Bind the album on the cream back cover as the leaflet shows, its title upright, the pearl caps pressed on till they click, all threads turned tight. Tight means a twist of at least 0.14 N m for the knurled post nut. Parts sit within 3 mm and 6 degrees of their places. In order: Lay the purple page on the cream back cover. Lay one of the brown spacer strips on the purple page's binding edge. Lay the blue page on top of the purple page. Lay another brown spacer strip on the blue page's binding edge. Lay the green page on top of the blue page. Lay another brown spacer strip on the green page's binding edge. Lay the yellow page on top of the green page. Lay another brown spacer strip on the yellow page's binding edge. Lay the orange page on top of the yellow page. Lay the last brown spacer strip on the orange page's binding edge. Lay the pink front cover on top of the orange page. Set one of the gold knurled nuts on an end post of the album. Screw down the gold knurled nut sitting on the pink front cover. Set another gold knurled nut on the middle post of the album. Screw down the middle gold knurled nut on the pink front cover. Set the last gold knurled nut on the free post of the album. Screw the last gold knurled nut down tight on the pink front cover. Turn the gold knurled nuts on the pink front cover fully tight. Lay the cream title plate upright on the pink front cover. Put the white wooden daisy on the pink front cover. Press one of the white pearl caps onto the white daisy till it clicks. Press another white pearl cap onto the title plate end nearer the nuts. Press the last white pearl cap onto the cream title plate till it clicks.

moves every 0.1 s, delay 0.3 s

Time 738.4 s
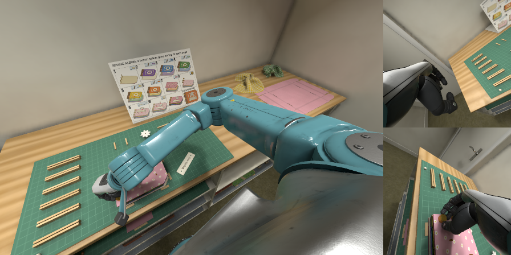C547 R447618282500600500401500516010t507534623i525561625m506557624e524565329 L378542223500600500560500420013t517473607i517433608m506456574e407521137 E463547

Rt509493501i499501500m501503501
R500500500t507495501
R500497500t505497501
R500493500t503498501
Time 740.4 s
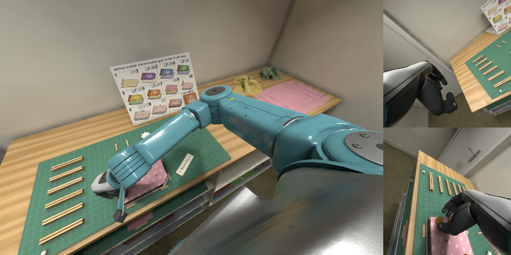C547 R445619284500600500401500516025t515527625i524567625m507567625e524565330 L377542224500600500560500420013t517473607i517433608m506456574e406521139 E463547

hold
L500499500
hold
L500499500
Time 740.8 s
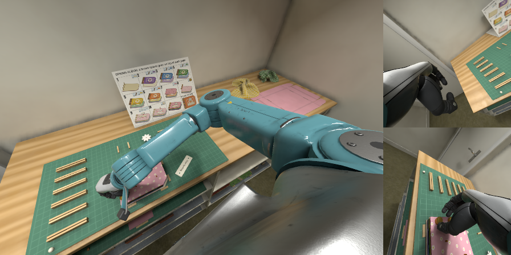C547 R444625285500600500401500516025t515527625i524567625m507567625e524567329 L375543226500600500560500420013t517473607i517433608m506456574e403523141 E463547

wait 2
Rt500498500i500503501m500499500
Rt499488502i498514503m499488491
Rt500475502i497527502m498481475
Rt500467498i494529498m499480458
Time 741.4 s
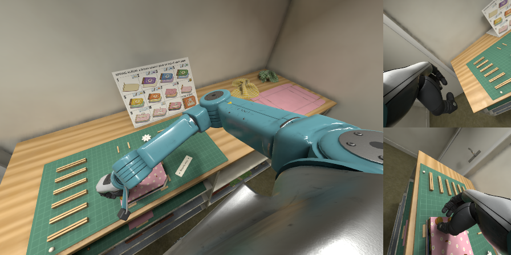C547 R444625285500600499401500516025t515527625i524567625m507567625e524567329 L375542226500600500560500420013t517473607i517433608m506456574e403523141 E463547

Rt501474496i494523495m500490463
Ri495513496m501497481
Ri497506498m501500492
hold
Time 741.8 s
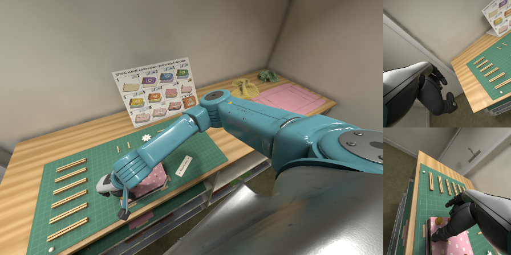C547 R444625285500600500401500516057t515498626i520597626m504544589e524567329 L375542226500600500560500420013t517473607i517433608m506456574e403523141 E463547

hold
hold
Rm500500499
hold
hold
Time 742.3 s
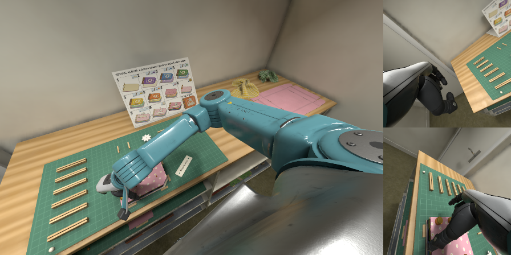C547 R444625285500600499401500516071t516488623i515606623m506543574e524567329 L375542226500600500560500420013t517473607i517433608m506456574e403523141 E463547

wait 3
R510497507500502500500t500508501i500491502
R521494514500504500500t500513501i500485502
R528493519500505500500t500514500i500484497
R531495521501505500500t500512494i500488492e533493512
R533497522500506500500t500513486i500489484e536492511
R533498522500506500500t500511484i501489486
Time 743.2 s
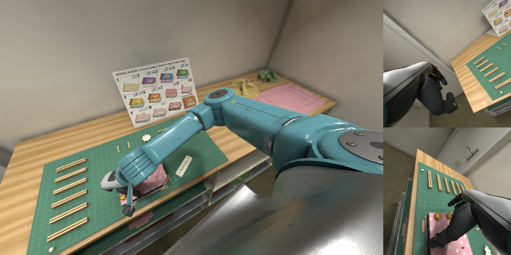C547 R448624288500600499402500519059t516496624i515597625m506543574e529567331 L375542226500600500560500420013t517473607i517433608m506456574e403523141 E463547

R533499523500506499500t500509489i501490492
R532500523500506499500i500497498
R532500522500506500500t500503498i500496499
R533500522500506500500t501505499
